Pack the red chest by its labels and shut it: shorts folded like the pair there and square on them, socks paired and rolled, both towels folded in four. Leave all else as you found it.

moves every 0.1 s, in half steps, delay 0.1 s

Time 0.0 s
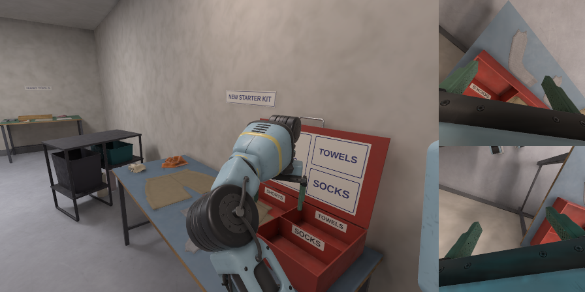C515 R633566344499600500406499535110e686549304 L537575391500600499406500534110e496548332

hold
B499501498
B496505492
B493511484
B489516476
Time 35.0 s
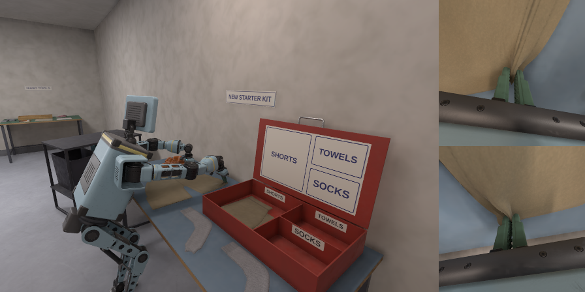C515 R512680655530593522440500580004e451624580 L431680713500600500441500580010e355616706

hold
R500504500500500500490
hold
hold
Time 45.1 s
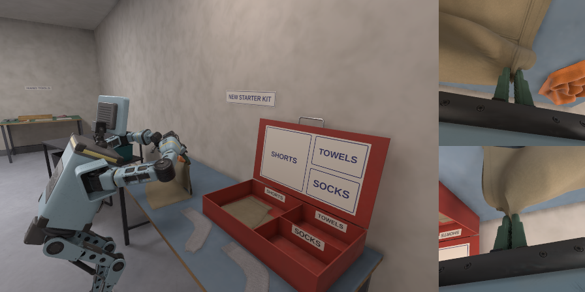C515 R446618605546582534440500580003e427598515 L392642683530593522440500580010e301597691

R526498519 L528498520 B483500500
R526498519e498492514 L526500522 B483500500
R525498520 L525500520 B483500500
R526498519 L526500519 B484500500
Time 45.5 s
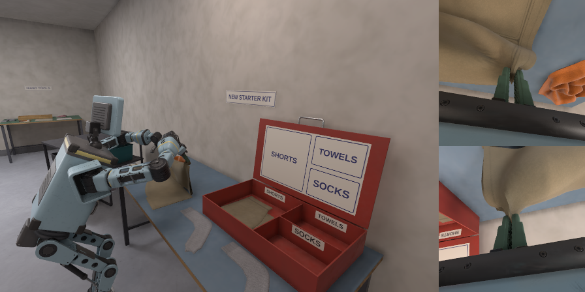C515 R446617605546582534440500580003e421598515 L391643683530593522440500580010e299597684

R526502519 L526500519 B484500500
R526500519 L526500519 B484500500
R525498517 L526500519 B484500500
R523498519 L525498517 B485500500
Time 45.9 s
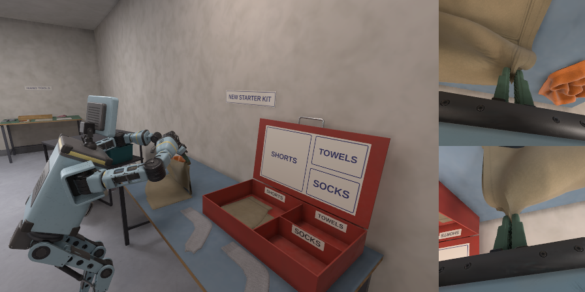C515 R446618605546582534440500580003e415598515 L391643683530593522440500580010e298598678

R523498519 L523498519 B485500500
R525498517 L523500519 B485500500
R523498516 L522500518 B486500500
R520498516 L522498515 B486500500
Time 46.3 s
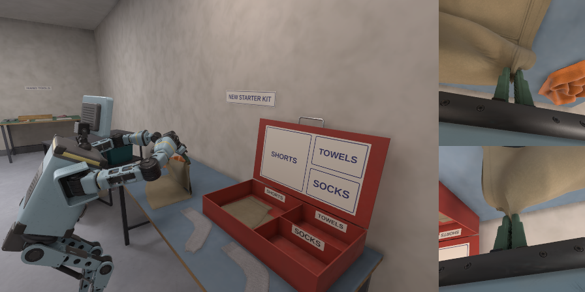C515 R446617605546582534440500580003e409598516 L391643683530593522440500580010e298599671

R520500516 L522500515 B487500500
R520500513 L520500513 B488500500
R520498513 L519500515 B488500500
R519498515 L519500515 B488500500
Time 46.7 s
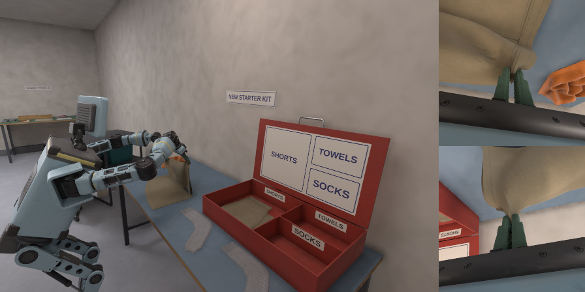C515 R446618605546582534440500580003e403597517 L391643682530593522440500580010e298600664

R516498515 L518498513 B489500500
R516498512501500499500 L516498512 B490500499
R517500511 L516502512 B490500499
R516500509 L515502511 B491500500
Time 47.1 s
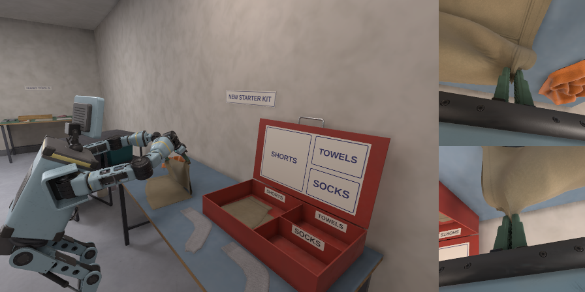C515 R446617605546582534440500580003e398597518 L391643682530593522440500580010e299600657

R512498508 L513500509 B492500501
R510498509 L513498509 B492500500
R512500508 L512500508 B493500500
R510498507 L510498507 B494500500
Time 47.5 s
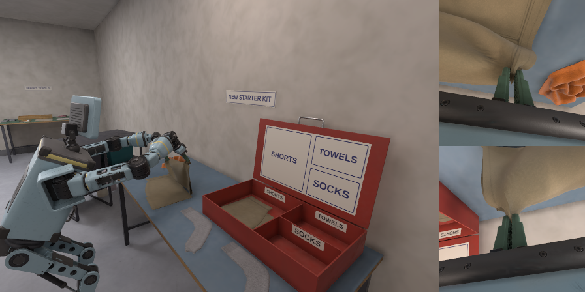C515 R445618605546582534440500580003e394597519 L391643683530593522440500580010e301601650

R509498505 L509498508 B495500500
R507500507 L507500507 B495500500
R507500504 L506500505 B496500500
R504500504 L506500503 B497500500
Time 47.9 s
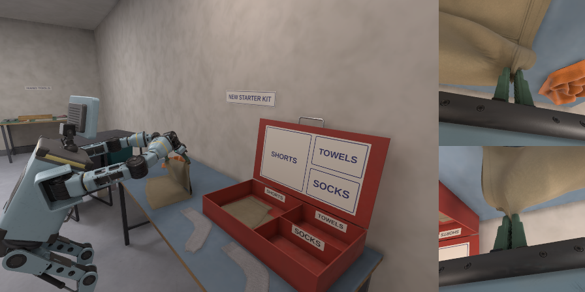C515 R445618605546582534440500580003e391597520 L391643683530593522440500580010e302601645

B498500500
R503500503 L503500503 B498500500
hold
hold
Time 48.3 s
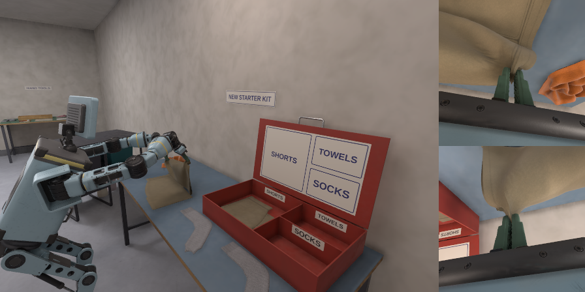C515 R445618605546582534440500580003e389596521 L391643682530593522440500580010e303601642

hold
L500500500
R500500500
hold
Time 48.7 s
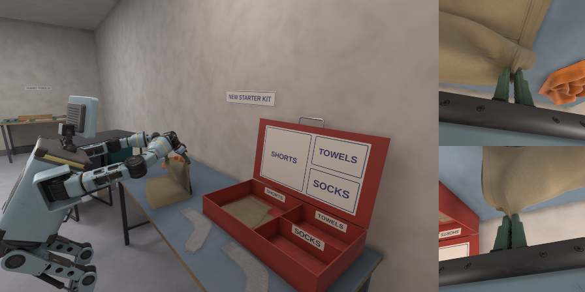C515 R445618605546582534440500580003e389596521 L391643682530593522440500580010e303601642

hold
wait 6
R487508491503500497500 L493504496503500497500
R472516480504500493500 L484506488505500494500
R465518473505500491500 L477508484504500493500
